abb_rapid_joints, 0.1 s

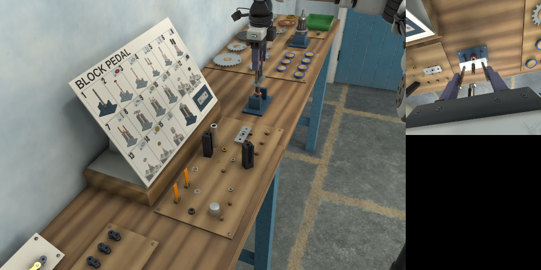R joints 85 96 -86 94 97 -94 9, 667 -328 158, 0 0 -100, 2 -100 0, 60. Torso joints 687. Camera 354 624 643, 39 -69 -61, -89 -45 -7
MoveAbsJ [84.7,96.4,-85.9,93.8,96.7,-93.7,8.6], vmax, fine, tool0;
g_MoveTo 59.8;
Set_torso [687.5];

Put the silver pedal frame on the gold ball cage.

MoveAbsJ [84.9,95.0,-88.5,94.6,95.1,-91.2,8.8], vmax, fine, tool0;
g_MoveTo 54.1;
